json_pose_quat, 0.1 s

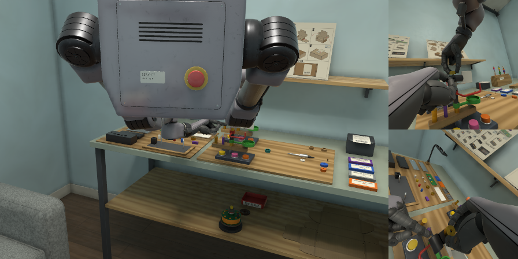R 700 -185 988, -1 0 -100, 98 19 0, 18, tips 14 29 124, 22 63 125, 5 60 125, -11 40 61, -27 38 55. L 641 -120 911, 12 -80 -58, -67 37 -64, 0, tips 32 -78 95, 26 -106 124, 5 -40 64, -11 -37 59, -27 -36 54. Base. Camera -754 -83 1377, 95 5 -30, 6 -100 2
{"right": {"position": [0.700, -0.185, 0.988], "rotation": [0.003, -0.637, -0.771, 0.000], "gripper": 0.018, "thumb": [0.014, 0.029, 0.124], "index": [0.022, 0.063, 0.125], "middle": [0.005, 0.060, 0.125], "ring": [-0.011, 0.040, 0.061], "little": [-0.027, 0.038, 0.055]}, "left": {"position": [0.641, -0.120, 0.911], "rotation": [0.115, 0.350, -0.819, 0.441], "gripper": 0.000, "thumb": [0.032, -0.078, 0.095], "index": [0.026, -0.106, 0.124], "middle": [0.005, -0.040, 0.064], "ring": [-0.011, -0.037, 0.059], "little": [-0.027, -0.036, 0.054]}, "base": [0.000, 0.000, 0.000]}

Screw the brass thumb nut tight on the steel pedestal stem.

{"right": {"position": [0.701, -0.183, 0.987], "rotation": [0.000, -0.791, -0.612, 0.003], "gripper": 0.003, "thumb": [0.016, 0.039, 0.121], "index": [0.022, 0.058, 0.124], "middle": [0.005, 0.055, 0.123], "ring": [-0.011, 0.040, 0.060]}, "left": {"index": [0.026, -0.111, 0.121], "middle": [0.005, -0.040, 0.065], "ring": [-0.011, -0.037, 0.058]}}
